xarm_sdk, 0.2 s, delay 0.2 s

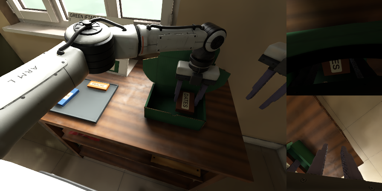R 516 -256 162, 0 0 -100, -72 -70 0, 34. L 532 -46 74, -1 0 -100, 1 -100 0, 70. Base. Head 17 47. Camera 146 23 477, 65 20 -73, 29 -96 0
right.set_servo_cartesian([516.0, -256.5, 162.1, -180.0, 0.3, -45.8])
right.set_gripper_position(226)
left.set_servo_cartesian([531.8, -46.1, 74.5, -179.8, 0.3, 0.6])
left.set_gripper_position(462)
base.move(0.0, 0.0, 0.0)
head.move(16.8, 47.0)

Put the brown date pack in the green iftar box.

right.set_servo_cartesian([515.7, -256.7, 162.2, -179.9, 0.3, -45.8])
left.set_servo_cartesian([532.5, -48.1, 22.7, -179.9, 0.3, 0.6])
left.set_gripper_position(561)
